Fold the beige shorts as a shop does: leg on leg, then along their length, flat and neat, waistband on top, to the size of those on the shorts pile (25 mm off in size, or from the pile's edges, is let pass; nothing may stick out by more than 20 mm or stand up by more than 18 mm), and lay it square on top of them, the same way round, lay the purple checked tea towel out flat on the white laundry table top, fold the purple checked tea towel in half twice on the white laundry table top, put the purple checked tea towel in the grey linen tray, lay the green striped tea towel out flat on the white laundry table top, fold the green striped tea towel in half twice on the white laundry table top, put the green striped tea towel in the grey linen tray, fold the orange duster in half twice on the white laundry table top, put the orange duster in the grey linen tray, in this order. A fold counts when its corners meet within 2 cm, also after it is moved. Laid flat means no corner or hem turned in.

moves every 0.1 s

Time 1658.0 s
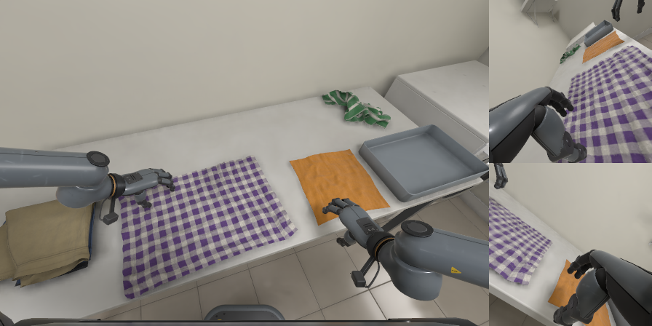C552 R564646309492595530476469592069t517504624i527589625m506590625r484588621e628548232 L434647336508599510430513430065t517494623i527413624m506413624r484413621e381531271 E500552

R495496507500497500500i500499500m500499500e499487527 L507501516499506501500t500494500i500504500m500503500
R495496508500498500500t500499500i500501500m500499500r500499500e499488525 L507502515500506501500t500499500i500502500m500500501r500502500
R496497510499498500500t500503500i500497500m500497500r500498500e498490522 L508504515499506502500t500495501i500505501m500501500
R497498510499498500500t500502500e498491519 L509505517499506502500t500499500i500501500m500501500r500502500e507507514
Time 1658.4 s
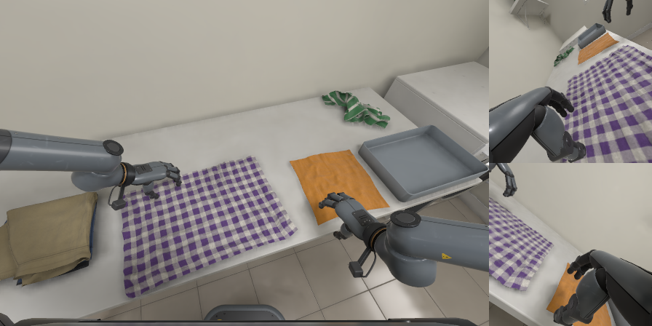C552 R562645314491595529473470591066t517505624i527588625m506587625r484587621e628543244 L438649343507599508423510437060t517491624i527416625m506414625r484414621e386532281 E500552

R497498509499498500500t500503500e498493517 L509505517499506501500e506511512
R496497508t500502500i500499500e497493516 L509503515499505501500i500499500e506509512
R495498508499498500500t500510500i500495500m500497500r500497500e497493518 L509504515499505501500t500499500i500502500r500502500e508510513
R494498509499497500500t500502500i500497500e496492520 L511507518499507502500t500494500i500504500m500502500e508514513
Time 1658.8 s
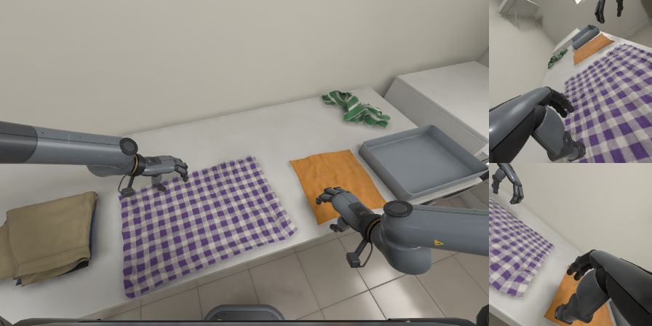C552 R560644318491596527470471591057t517511624i527584625m506585625r484585621e626540251 L442651351506600505417508444058t517490623i527417624m506415625r484416621e389536287 E500552

R493498510499497500500t500501500i500499500m500498500e495491522 L513509521499508502500t500498500i500501500m500501500e510517514
R494498511499497500500t500507499i500495499m500495499r500498500e493490523 L513510521499508502500t500494500i500503500m500502500r500502500
R494499512499497499500t500499500i500500499m500499500e492489525 L515511523498508502500t500499500i500501500m500501500
R493499512498497499500t500505500i500497500m500498500r500498500e490488527 L517512524498509502500t500501500m500503500r500502500
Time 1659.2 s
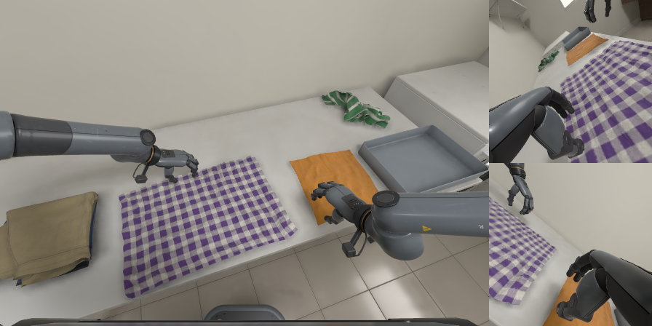C552 R557644322490596525466473590051t517513624i527581624m506581624r484583621e623536261 L449656360503600502411503455051t517486624i527419624m506417625r484418621e394545294 E500552

R494499510498497499500t500498500i500501501e490491522 L515511520499507502500t500502500
R496499507e493493515 L510508514500505501500
R498499503500499500500e496496508 L505503507500503501500
hold
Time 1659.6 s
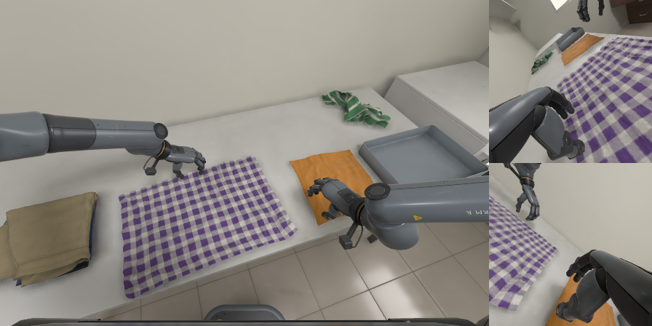C552 R556643325490597524463474589052t517513624i527581625m506581625r484582621e620533268 L452659365501600500408501462052t517487624i527419624m506419625r484418621e400551299 E500552

Ri500500499 L500499499
hold
hold
hold
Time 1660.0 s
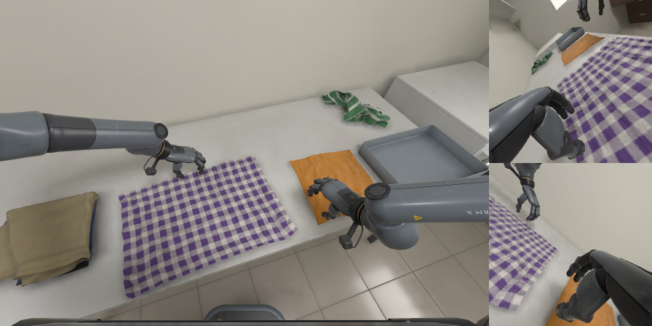C552 R556643325490597524463474589052t517512624i527581624m506581625r484582621e620533268 L452659365501600501408501462052t517487624i527419624m506419625r484418621e400551299 E500552

hold
L499500500
hold
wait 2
R499500500500499500500
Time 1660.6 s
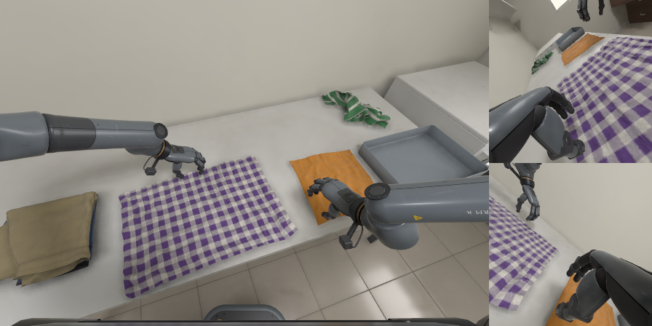C552 R556643325490597524463474589052t517512624i527581624m506581625r484582621e620533268 L452659365501600501408501462052t517487624i527419624m506419625r484418621e400551299 E500552

R493501500500496501500
R481502501500490503500
R467503499500483505500
R455504496499476506500
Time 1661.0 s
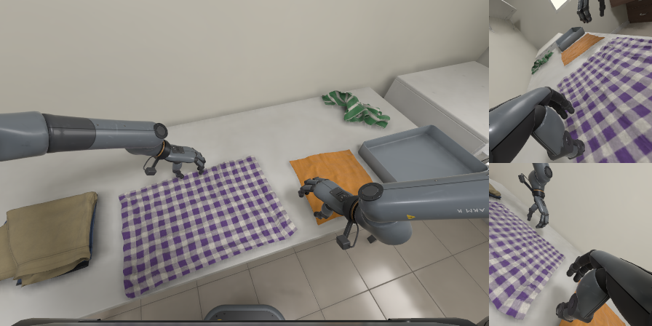C552 R547644325482596522451472583052t517512624i527581624m506581625r484582621e619534272 L452659365501600501408501462052t517487624i527419624m506419625r484418621e400551300 E500552

R445505489498470507500
R438506480497465507500
R436507471497461506500
R436508463496458505500
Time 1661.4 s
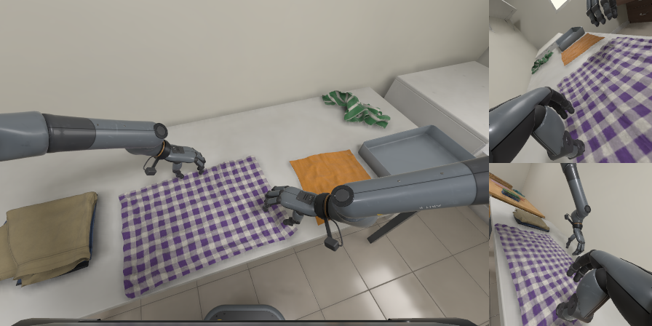C552 R521647316466594504419469550052t517512624i527581624m506581625r484582621e613543284 L452659365501600501408501462052t517487624i527419624m506419625r484418621e400551299 E500552

R440509460497458502500
R446509461499460499500e477544522
R453508466501463497500e477549515
R460508475504469495500e477550509
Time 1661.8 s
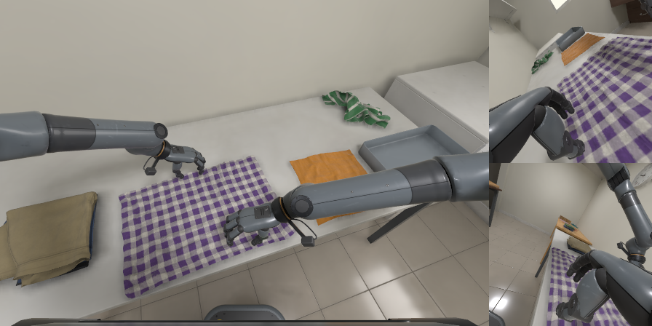C552 R497651298472594481404471494052t517512624i527581624m506581625r484582621e604562293 L452659365501600501408501462052t517487624i527419624m506419625r484418621e400551299 E500552

R466506486507475493500e475548505
R471503496509482492500e475544501
R474501505510488492500e476539498
R479500511510493492500e478534495
